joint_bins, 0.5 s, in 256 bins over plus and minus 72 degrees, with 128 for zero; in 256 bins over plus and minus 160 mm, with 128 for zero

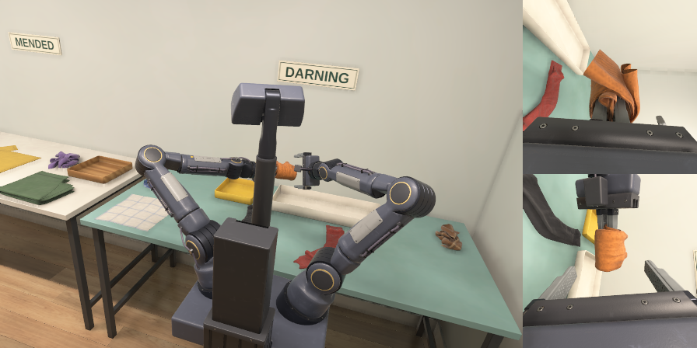R joints -79 -10 -43 120 -31 15 -76, 427 -23 362, 69 61 -40, 37 19 91, 110. L joints 64 33 92 122 -152 0 -173, 479 48 324, 63 -76 -18, 5 -19 98, 7. Torso joints 457. Base. Camera -789 -181 861, 89 22 -40, 28 -96 8

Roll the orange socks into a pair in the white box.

131 145 109 146 117 68 143 255 128 128 128 128 128 128 128 13 128 128 128 128
